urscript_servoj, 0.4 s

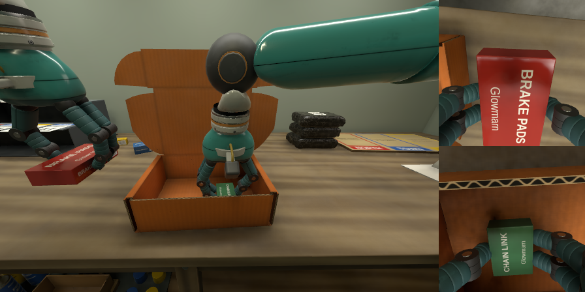R joints 84 36 -75 101 69 -83 -9, 453 -28 845, 14 1 -99, -2 100 1, 35, tips 0 -26 145, 12 25 147, -12 25 146. L joints 80 71 -62 123 83 -87 -20, 423 214 946, 14 1 -99, -1 100 1, 52, tips 0 36 145, 12 -33 146, -12 -33 146. Torso joints 468. Base. Head -2 23. Camera 200 -4 1054, 92 -4 -38, -4 -100 0
servoj([1.4630, 0.6305, -1.3070, 1.7563, 1.2118, -1.4532, -0.1532]) # right
rq_move(185) # right
set_thumb([0.000, -0.026, 0.145]) # right
set_index([0.012, 0.025, 0.147]) # right
set_middle([-0.012, 0.025, 0.146]) # right
servoj([1.3903, 1.2424, -1.0773, 2.1397, 1.4518, -1.5239, -0.3551]) # left
rq_move(150) # left
set_thumb([0.000, 0.036, 0.145]) # left
set_index([0.012, -0.033, 0.146]) # left
set_middle([-0.012, -0.033, 0.146]) # left
set_torso([0.468])
set_base([0.000, 0.000, 0.0000])
set_head([-0.0413, 0.3933])

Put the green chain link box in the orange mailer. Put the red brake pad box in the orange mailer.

rq_move(164) # right
set_thumb([0.000, -0.032, 0.145]) # right
set_index([0.012, 0.032, 0.147]) # right
set_middle([-0.012, 0.031, 0.147]) # right
servoj([1.3908, 1.2428, -1.0769, 2.1400, 1.4527, -1.5245, -0.3550]) # left
rq_move(180) # left
set_thumb([0.000, 0.010, 0.138]) # left
set_index([0.012, -0.012, 0.141]) # left
set_middle([-0.012, -0.012, 0.141]) # left
set_base([0.000, 0.000, -0.0001])
